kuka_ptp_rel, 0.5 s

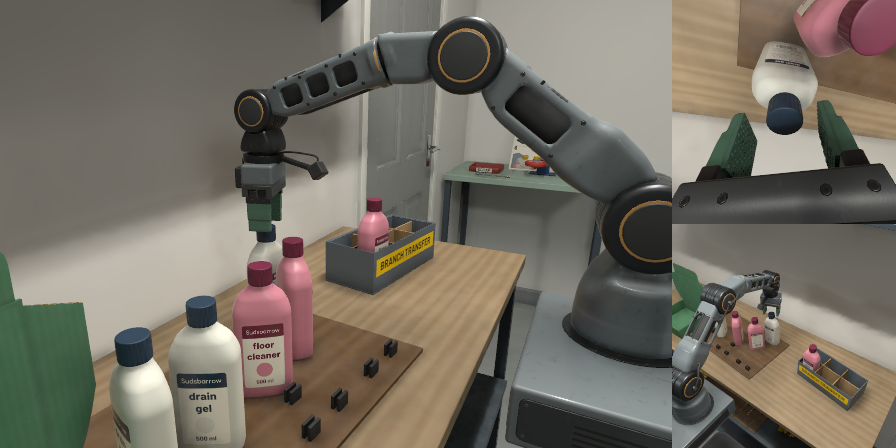R joints -5 44 66 0 70 164, 630 52 223, 1 0 -100, -35 94 0, 60. Torso joints 583. Base. Camera 132 711 456, 46 -84 -28, -88 -48 0

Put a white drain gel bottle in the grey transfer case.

PTP_REL {A1 0.08, A2 1.57, A3 2.11, A4 0.25, A5 -3.76, A6 -0.17}
GRIP(14.5)
